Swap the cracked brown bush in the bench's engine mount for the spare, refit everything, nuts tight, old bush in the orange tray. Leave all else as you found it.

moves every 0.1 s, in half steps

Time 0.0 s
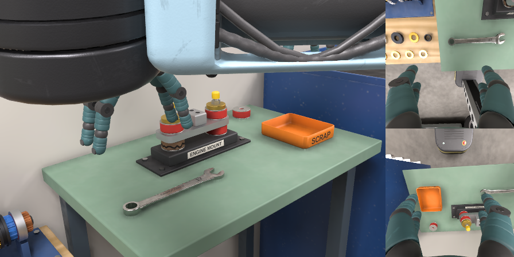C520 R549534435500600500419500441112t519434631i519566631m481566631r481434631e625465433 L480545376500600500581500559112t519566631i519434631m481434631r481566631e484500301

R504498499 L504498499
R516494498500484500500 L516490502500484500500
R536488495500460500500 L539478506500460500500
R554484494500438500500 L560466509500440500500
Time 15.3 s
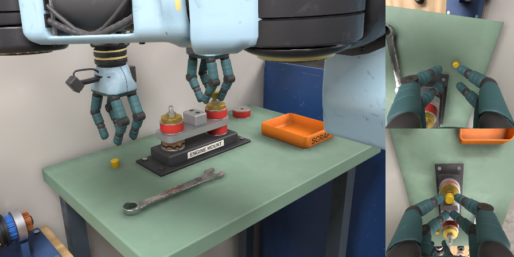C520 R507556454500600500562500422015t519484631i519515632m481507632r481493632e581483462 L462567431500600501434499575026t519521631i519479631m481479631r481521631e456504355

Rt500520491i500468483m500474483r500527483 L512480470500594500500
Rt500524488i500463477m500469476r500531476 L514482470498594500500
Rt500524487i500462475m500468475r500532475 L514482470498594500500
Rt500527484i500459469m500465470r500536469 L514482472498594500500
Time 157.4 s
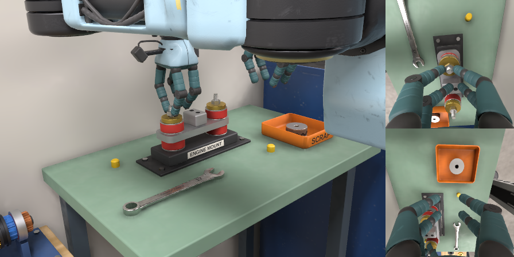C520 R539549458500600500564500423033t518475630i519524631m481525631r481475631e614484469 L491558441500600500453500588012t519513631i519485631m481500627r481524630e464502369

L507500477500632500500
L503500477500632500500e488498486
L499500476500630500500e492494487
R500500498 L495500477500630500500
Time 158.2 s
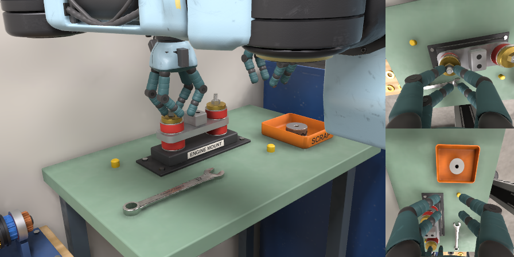C520 R539549458500600500564500423033t518475630i519524631m481525631r481475631e614484469 L489558434500600500592500540012t519513631i519485631m481500627r481524630e460501363

L481502493498632500500
L479502497500632500500
L480500501500632500500
L480500505500632500500
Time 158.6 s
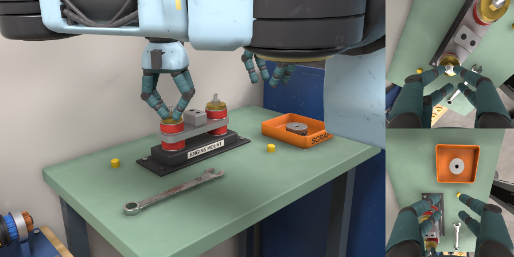C520 R539549458500600500564500423033t518475630i519524631m481525631r481475631e614484469 L485558434500600500591500460012t519513631i519485631m481500627r481523630e459502362

L483500509500632500500
L486500512500632500500
L488500516500632502500
L492500517500632502500
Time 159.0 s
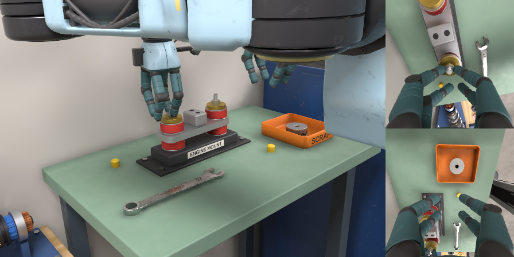C520 R539549458500600500564500423033t518475630i519524631m481525631r481475631e614484469 L483558437500600500532500405012t519513631i519485631m481500627r481523630e460502363

L496500517500624502500
L500500512500586500500
L501500506500544500500
L500500500
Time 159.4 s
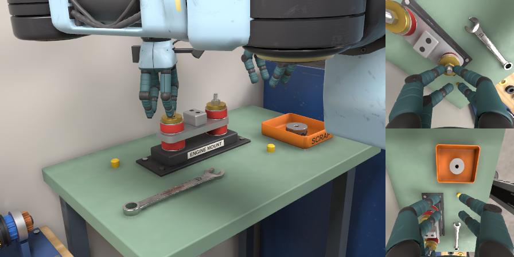C520 R539549458500600500564500423033t518475630i519524631m481525631r481475631e614484469 L482558439500600500484500401012t519513631i519485631m481500627r481523630e461502365

hold
hold
L500502498500498500500t500496499i500507498
L500502498500490500500t500499499i500502499
L501502490500450500500t500501500i500499500m500499500r500501500
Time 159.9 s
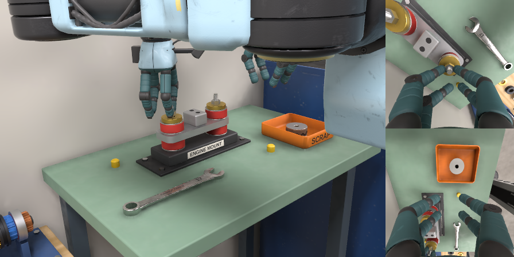C520 R539549458500600500564500423033t518475630i519524631m481525631r481475631e614484469 L482558439500600500488500401014t519514631i519485631m481500627r481524630e461502365

L502500484500404500500t500503500i500497500m500496500r500504500e493496491
L505500479500374500500t500503500i500496500r500502500e492494487
L509498478500364500500r500498500e492494489
L515498480500362500500i500499500r500494500
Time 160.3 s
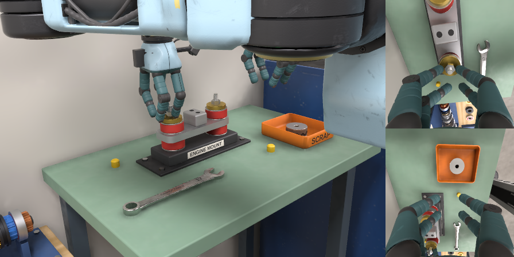C520 R539549458500600500564500423033t518475630i519524631m481525631r481475631e614483469 L483558435500600500560500420020t519518631i519481631m481497627r481525630e460501363

L518498483500360500500r500491500
L520500487500360500500t500501500m500489502r500494500
L521500491500360500500m500487503r500497501
L524500497500360500500t500501500m500487503r500500501
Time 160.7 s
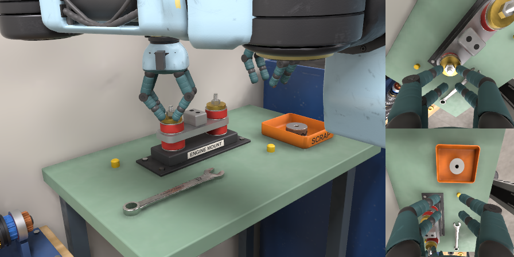C520 R539549458500600500564500423033t518475630i519524631m481525631r481475631e614483469 L487558434500600500600500494021t519518631i519481631m481488629r481518630e459501362

L522498501500360500500
L521498505500362500500m500495501
L520498509502362500500
L516500514502362500500e511496521
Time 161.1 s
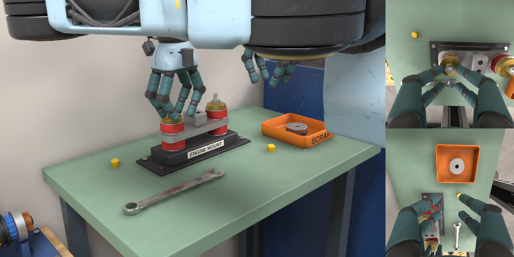C520 R539549458500600500564500423033t518475630i519524631m481525631r481475631e614483469 L490558435500600500576500565021t519519631i519481631m481482631r481519631e460502364

L512500516500360500500
L507498519500360500500
L505498520500360500500
L499498518500362500500
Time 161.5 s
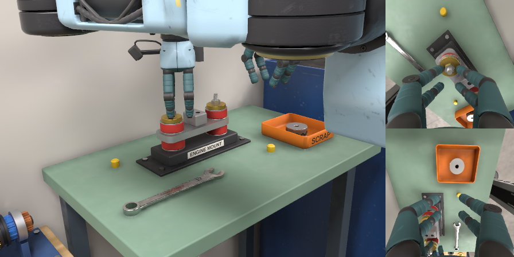C520 R539549458500600500564500423033t518475630i519524631m481525631r481475631e614483469 L492558439500600500489500599021t519519631i519481631m481481631r481519631e463501367

L494500517500362500500
L490500516502362500500
L486498514502360500500
L483498511500360500500
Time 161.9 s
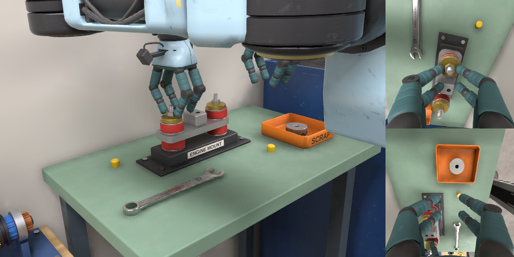C520 R539549458500600500564500423033t518475630i519524631m481525631r481475631e614483469 L490558442500600500417500555021t519519631i519481631m481481631r481519631e464502369

L481498507500362500500
L480500501500362500500
L479500497500370502500
L485498496500410500500
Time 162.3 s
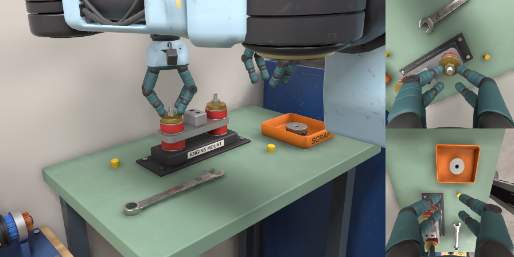C520 R539549458500600500564500423033t518475630i519524631m481525631r481475631e614483469 L486558443500600500403500476021t519519631i519481631m481481631r481519631e464502369

L493498497500454500500
hold
hold
hold
L499500496500498500500t500495500i500505500m500504500r500496500
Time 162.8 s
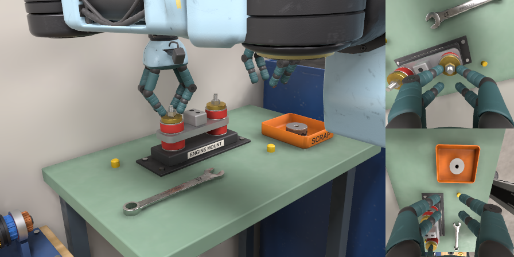C520 R539549458500600500564500423033t518475630i519524631m481525631r481475631e614483469 L485558443500600500407500464021t519519631i519481631m481481631r481519631e464502369

hold
Lt500495500i500505500m500504500
Lt499500500m500504500r500496500
L502500498502502500500t500501500i500500499m500504501r500496501
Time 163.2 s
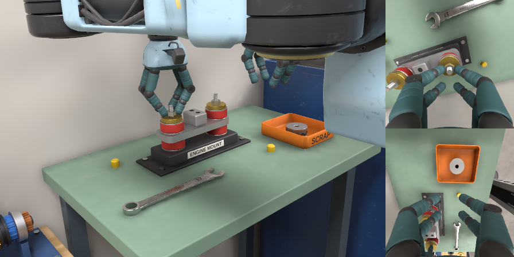C520 R539549458500600500564500423033t518475630i519524631m481525631r481475631e614483469 L485558443500600500407500463015t519515631i519484632m481485631r481515631e464502369

L502500498502504500500m500504500
L500502498500504500500m500505500r500496500
L500500498500504500500m500506500r500495500
L502500498500504500500r500494500
